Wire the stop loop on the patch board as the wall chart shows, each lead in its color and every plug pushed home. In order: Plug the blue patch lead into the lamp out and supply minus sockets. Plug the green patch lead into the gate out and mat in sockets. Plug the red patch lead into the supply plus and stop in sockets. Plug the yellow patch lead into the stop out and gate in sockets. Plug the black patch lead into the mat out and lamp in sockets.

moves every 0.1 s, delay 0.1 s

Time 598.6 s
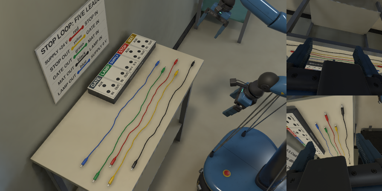C552 R579738533456589486581532451094e673713509 L594759436463590521454502411094e679682381

hold
B501503502
B504511506
B509523512
B513534519
B516543524
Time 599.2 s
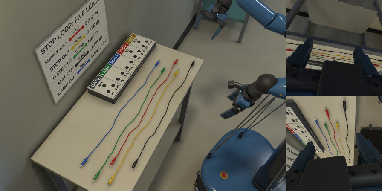C552 R572738528456588484582533453094e667713507 L589758431462590520457502410094e675682379

B518550528
B519555531
B520558533
B521559533
R502499500 B521558532
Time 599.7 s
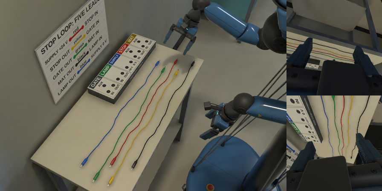C552 R534738500458589479587532463094e634713492 L562759406460590516467502405094e657682365

B519554531
B517549528
B515541523
B512532518
B508521512
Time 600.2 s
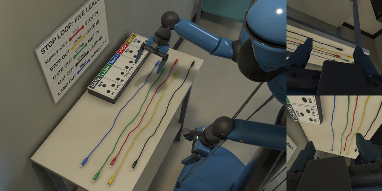C552 R503738471461589476591532473094e603713472 L541759380459590512478503403094e639682350

B504510506
hold
hold
hold
hold
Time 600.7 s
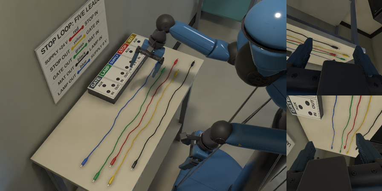C552 R500738468461589474591533474094e597713468 L540759377458590511479502402094e636682346

hold
hold
hold
hold
hold
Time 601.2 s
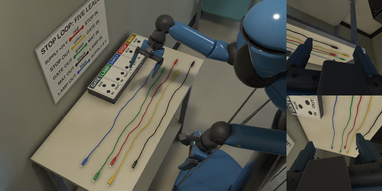C552 R500738467461589475591532474094e597713468 L539759376459590511479502402094e636682346

R502499504504495504460 L496499501500497501460
R502499506509490508460 L488499501500494503460
R502499509515485512460 L479498502501492505460
R503498512521481515500 L473497503501489507500
R505498516526480514500 L470497505500487507460
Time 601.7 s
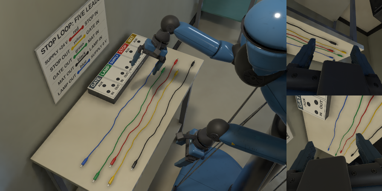C552 R501738471453586482588548498092e601714467 L533758378453588507489502401074e628685335

R506499517528480512460 L467497506500487508460
R506500519530480509460 L466497506500487508468
R506500519532481506465 L466498507499487507500
R506500519533483503500 L465499506498487507500
R505501518534484499500 L464499505498488507500
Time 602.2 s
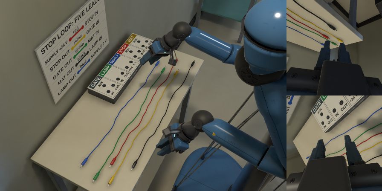C552 R504737481440579509568545558039e614716465 L514757381441580494514502401021e611697333

R505503518534485495500 L464499504498488507500
R506504518534485492500 L464499505498488507500
R506504519533486489500 L465500506498489506500
R506505519532488485500 L466500506498489506500
R506506518530489482500 L466501506497488506500
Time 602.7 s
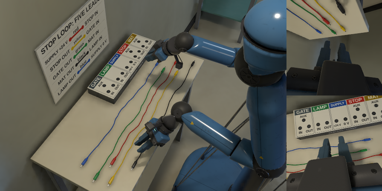C552 R508739491444571542548487587021e618716464 L494757384434572477535502407021e596709346

R506506518529490479500 L466501506497488505500
R505507518525490475500 L467501505498489502500
R504509517521490471500 L467502505499489501500
R505510517518491468500 L468503506500489500500
R505511517515491466500 L469503506500489500500
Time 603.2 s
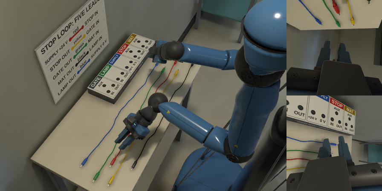C552 R511744501466567566509433573021e611716464 L475758388437567460555502417021e578715361

R505513516512490466500 L470503505500489500500
R505514516509490465500 L470503505500489499500
R505515515505491464500 L472503504500489499500
R505516514502491464500 L473504505500489500500
R505518513499490464500 L474506505500489500500
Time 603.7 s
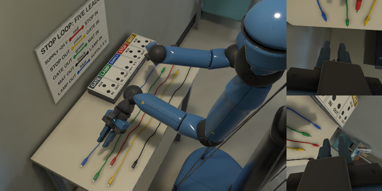C552 R513751510499567574449436557021e596713464 L459760390448567447572501431021e558715376

R504519513495490464500 L476506504500488500500
R503520512492491466500 L478505504500489500500
R503520510491492469500 L481505504500490500500
R503516506491493477500 L487504502500493499500
R502511504493495485500 L492503501500495499500
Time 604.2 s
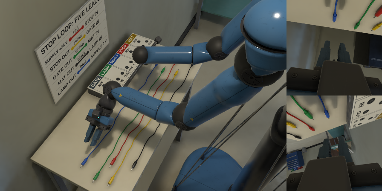C552 R515762516530567568414488549021e577706468 L446764393460567437585500447021e538708388

R502505502496498492500 L497501500
L500499500
R501500499
hold
L500501500
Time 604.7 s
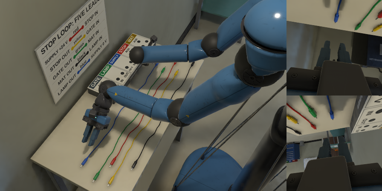C552 R516765517535567566412500547021e572702470 L445764393463567436586500450021e533706390

R500505500e501506500 L500505500e500505500
R500513500e501514500 L500513500e500513500
R500520500e500519500 L500520500e500519500
R500522500e499520500 L500522500e499520501
R500521500e500520500 L500520500e499520500
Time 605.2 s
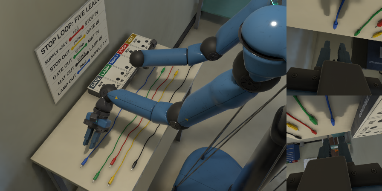C552 R516771517535567566412500547021e571707470 L445771393463567436586500450021e533711390

R500516500e502521500 L500516500e501520500
R500507500e502513500 L500508500e501512500
hold
hold
L501500500
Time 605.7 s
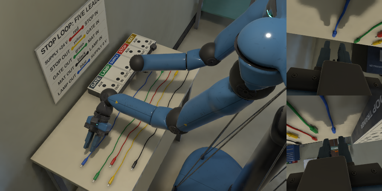C552 R516777517535567566412500547021e572715470 L445777393463567436586500450021e533719390

hold
R500501500
R503504505 L497503496
R506507512500501500500 L494507491500499500500
R509510517500502500500 L492510487
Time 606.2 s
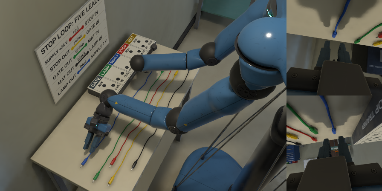C552 R517778519535567566412500547021e572715470 L444778391463567436586500450021e533718390

R510512519 L491513485
R509514517500501500500 L492514486500499501500
R507514513500501500500 L493513488
R504512508 L496512492
R502510503 L498510497
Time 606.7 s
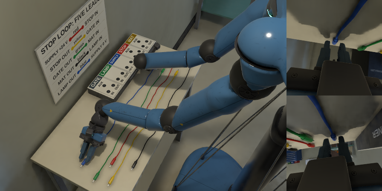C552 R521785527537567565413500549021e572715474 L440785384463566435587500451021e528716389

R501505501 L499506499
R500503500
hold
hold
R501503500500500500479 L501502500500500499479
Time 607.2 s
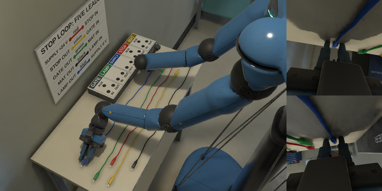C552 R521787528537567565413500549021e570714475 L439787384463566435587501451021e526715390

hold
R500503500499500500500
hold
hold
hold
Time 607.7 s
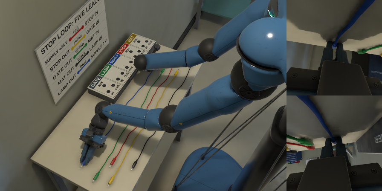C552 R521787528537567565413500549011e570714474 L440787384463567435587500451011e526715390

L499502500
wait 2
R500493502500500501500 L499492501501500501500
R499481504501500503500 L498480503502500502500
R497465509503500508500 L498465508505500507500
R496455514506500514500 L499454513509499513500
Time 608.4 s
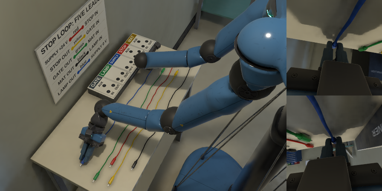C552 R521783529535567565413498549011e574716474 L439783385462567436587502451011e529717388

R496451519508500520500 L499450517513499517500
R495450522509500523500 L498450522515498520500
R493452527507501524500 L498453527516497518500
R491456532504501523500 L497457532517497515500
R488462537501502522500 L495463538518497513500
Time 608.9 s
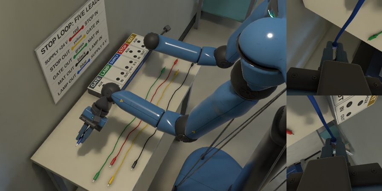C552 R518757539510567573421460547011e588723473 L438757395443567452582540459011e540723385

R485468541499502521500 L493468542518497512500
R479475542499503520500 L486475545518496510500
R473481542498503519500 L478481547518496509500
R468488542497503518500 L473488547517496508500
R465494541496504518500 L471494547516495507500
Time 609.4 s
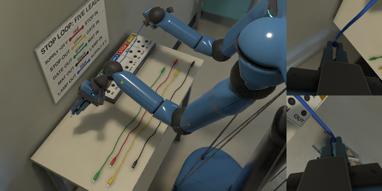C552 R508741562487568573445434551011e584720482 L432740419432567471573567484011e536719392

R465500537495504517500 L472500547517495505500
R468506530494504516500 L477506548517496503500
R477513509493503513500 L496513546514497501500
R487517486493502509500 L517517543511498500500
R497516468493501506500 L533516538509499499500
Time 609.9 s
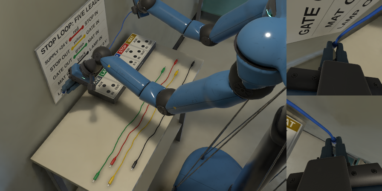C552 R491742579472568567471427562011e574711494 L420742445429568484567573511011e525709404

R503512459494501506500 L542512533508499498500
R506508457492502507500 L545507531510499497500
R506504457490502507500 L545504532513499496500
R504501457485502510500 L543501534517498494500
R500500456481503513500 L542500537521497492500
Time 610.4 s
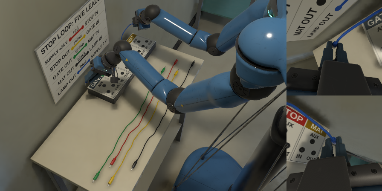C552 R492748558464573558482434573011e581718485 L442748465432573497570566527011e535713407

R498498456478504514500 L541498539525496490500
R497497456476504515500 L539497539526496489500
R496498457475504515500 L537498539526496489500
R495502459475504515500 L535501537526496489500
R495514465478504513500 L531513533524496490500
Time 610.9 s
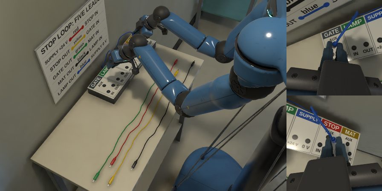C552 R491747534446579530503467594011e590722480 L465747486445579527576534556011e542716406

R496527472481504511500 L524527527520496491500
R495535482486503508500 L514535520514497493500
R494536492492502505500 L505536513509498496500
R495531497496501502500 L500530507505499498500
R497522499498501501500 L499522503502500499500
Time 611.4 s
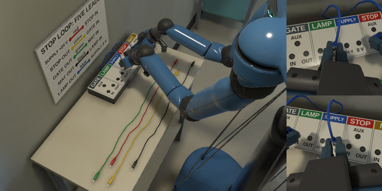C552 R488762521434574510513498599011e596725476 L476761499454574548574502567011e546719403

R499510500 L499511501
R501503500 L499503500
hold
hold
hold
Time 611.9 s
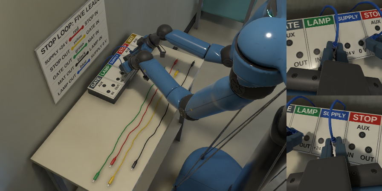C552 R487768521433574509514500599011e596725476 L476767500455574550574500567011e546718404

hold
hold
R500499499
L500499499
hold
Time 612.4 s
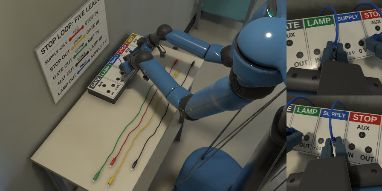C552 R487768520433574509514500599011e596725476 L476767500455574550574501567011e546718404

hold
L500500500
R500502500 L500503500
R500506500 L501507499
R500508500 L502509499
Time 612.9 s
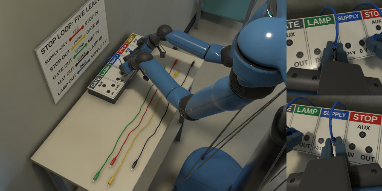C552 R487768520433574509514500599011e596725476 L476768500455574550574501567011e546718404

R501508500 L501508499
R501507500 L500507500
R500507500 L500507500
R500505500 L501506500
L500506500
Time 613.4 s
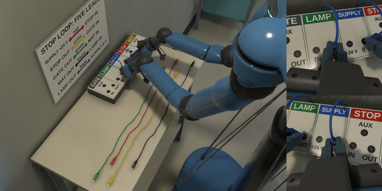C552 R487772520433573510514500599011e596725476 L476772500454573550574501567011e546718404

R500503500 L500503500500500499500
L500502500
hold
R500503500 L500502500
R500506500 L500506500
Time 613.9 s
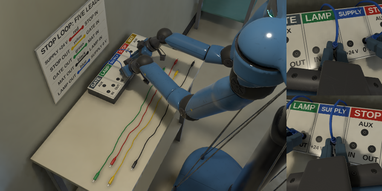C552 R487773520433573510514500599011e596725476 L476773500454574550574500567011e546718404

R500509500 L500510500
R500512500 L500512500
R500512500 L500513500
R499511500
R500507500 L500507500
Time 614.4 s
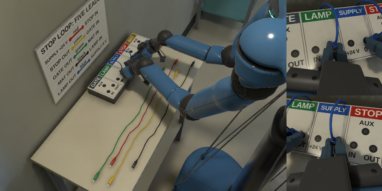C552 R487775520432572510514499599011e596725476 L476775500454572551574500567011e545718404

R500502500 L500502500
R500499500 L500499500
R500498500
hold
hold
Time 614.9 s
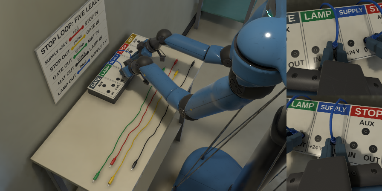C552 R487775520433574509514500599011e596725476 L476775500455574550574500567011e546718404

hold
L500498499
hold
L501498500
hold
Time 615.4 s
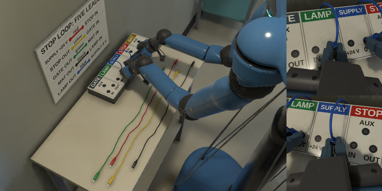C552 R487775520433574509514500599011e596725476 L476775500455574550574500567011e546718404

hold
R500498500500500501514 L501498500500500500515
R500498500500500501510 L501498500500500500510
hold
R501499499500500500500
hold
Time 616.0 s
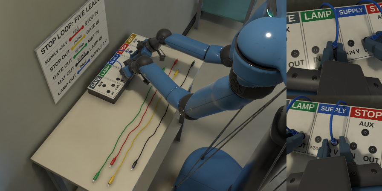C552 R487774521433574509514500599025e596725477 L476775500455574550574500567011e545718404

R501501500
L500501499
R500500500
hold
hold
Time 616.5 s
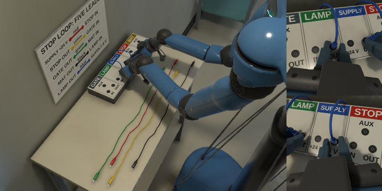C552 R487774521433574509514500599021e596725477 L476774500455574550574500567021e545718404

hold
hold
R506494499 L504493493500500501500
R513487497502499500500 L507487485498501502500
R519482495510498498500 L507483473493502507500
R523481493517497497500 L506481461488503512500
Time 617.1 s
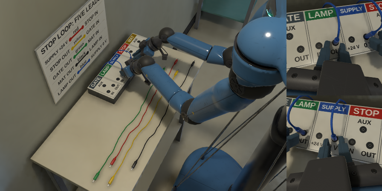C552 R491771520433574511513497599021e599725475 L478770495453574548575504566021e548720401

R522484492522496495500 L503484453484504515500
R520488492524495492500 L499487450480505515500
R517491492523496490500 L495491448478505513500
R516493493522496489500 L493495447478504512500
R515496493520496487500 L492497446477504510500
